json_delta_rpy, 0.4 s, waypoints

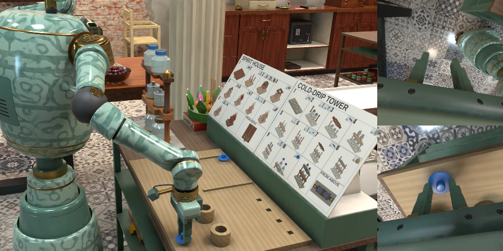R 3 -689 802, 1 0 -100, 46 89 0, 31. L 372 398 1085, 0 0 -100, -41 -91 0, 41. Base. Camera -728 -1352 1520, 69 62 -37, 68 -74 2

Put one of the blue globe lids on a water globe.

{"right": {"position": {"x": 0.2, "y": -0.2, "z": -2.7}, "rotation": {"roll": 0.1, "pitch": 0.5, "yaw": -0.1}, "grip": 0.06}, "left": {"position": {"x": 0.2, "y": -0.2, "z": 0.1}}, "base": {"forward": -0.1, "left": -0.2, "turn_left": 0.0}}
